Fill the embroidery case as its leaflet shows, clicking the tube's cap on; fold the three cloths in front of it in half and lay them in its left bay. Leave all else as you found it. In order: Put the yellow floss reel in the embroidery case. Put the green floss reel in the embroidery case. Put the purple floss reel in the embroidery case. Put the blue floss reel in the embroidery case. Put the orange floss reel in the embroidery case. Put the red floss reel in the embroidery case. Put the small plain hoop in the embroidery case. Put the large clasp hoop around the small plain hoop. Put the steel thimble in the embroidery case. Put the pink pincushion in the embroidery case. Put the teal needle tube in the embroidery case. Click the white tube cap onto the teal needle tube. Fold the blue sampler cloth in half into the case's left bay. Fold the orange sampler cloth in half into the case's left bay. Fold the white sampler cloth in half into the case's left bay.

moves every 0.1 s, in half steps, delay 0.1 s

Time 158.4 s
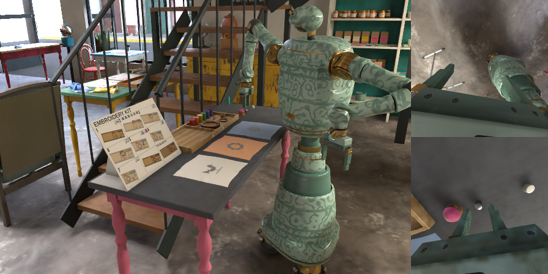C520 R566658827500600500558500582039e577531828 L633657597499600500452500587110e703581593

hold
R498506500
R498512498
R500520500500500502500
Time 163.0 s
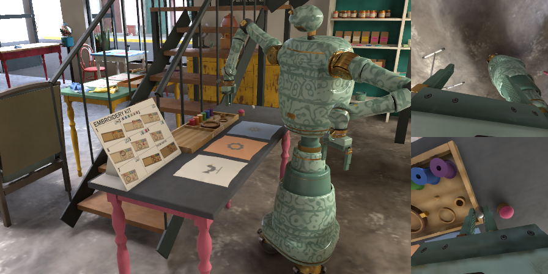C520 R534649802500600500552500585019e564529821 L633657597500600500452500587110e703581593

R438500451500496502500e479546508
R438500449500496502500
R436500449500494500500
R438502451500494500500
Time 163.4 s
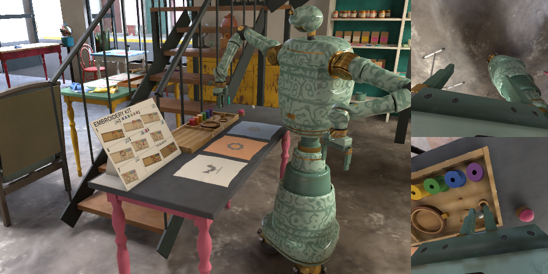C520 R521649791500600500549500587019e559539822 L633657597499600500452500587110e703581593

R453510462
R470514478
R487514491
R496510498
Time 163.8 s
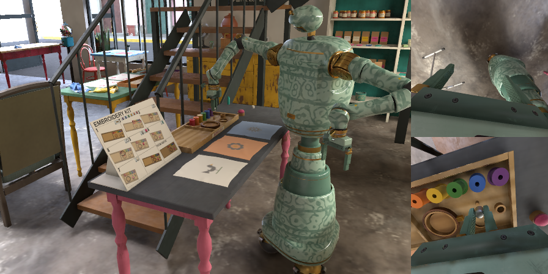C520 R512651784501600500548499588019e555552824 L633657597500600500452500587110e703581593

hold
hold
hold
R500504498
R500508496
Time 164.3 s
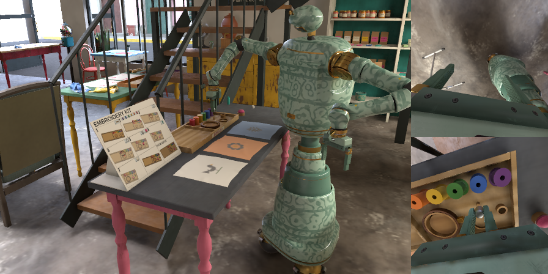C520 R512652784500600500548500588019e555554824 L633657597499600500452500587110e703581593

R500514496e505530508
R500518494e505540510
R503520492498498500500e507544511
R502518494e506536506 Le502502502
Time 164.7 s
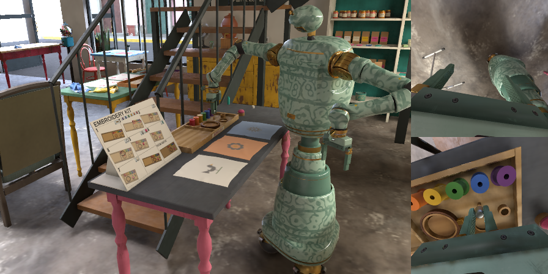C520 R512655783500600500547500588019e555560825 L633657597499600500452500587110e703581593

R500514496500500500500e498514496
R500510498e487492491 Le498494498
R498506496e489488491
R500504498e494492496
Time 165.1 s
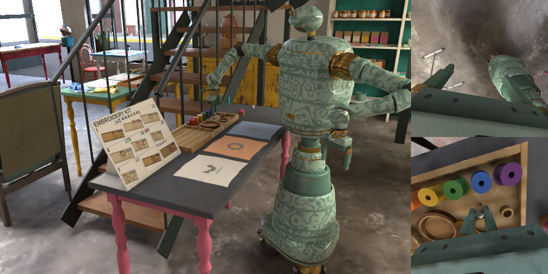C520 R512658783500600500547500588019e555564825 L634658597500600500452499587110e703582593

Re498498498
hold
R500498500
hold
hold
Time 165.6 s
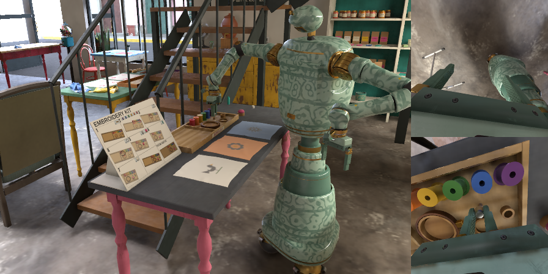C520 R512658782500600500547500588019e554563825 L633657597500600500452500587110e703581593

R502502500
hold
R500506500
R500510500
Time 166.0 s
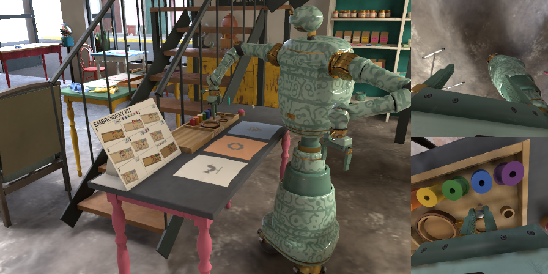C520 R512659782500600500547500588019e554563825 L633657597500600500452500587110e703581593

R502512500
R500510500
R500498500
hold
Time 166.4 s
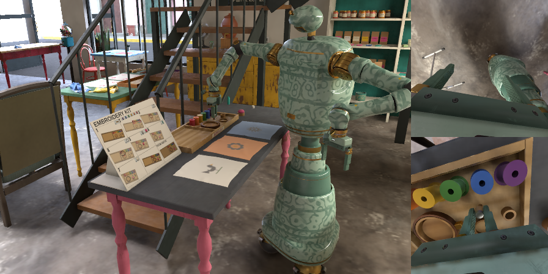C520 R512661782500600500547500588019e552561823 L634657597499600500452499587110e703581593

hold
hold
hold
hold
hold
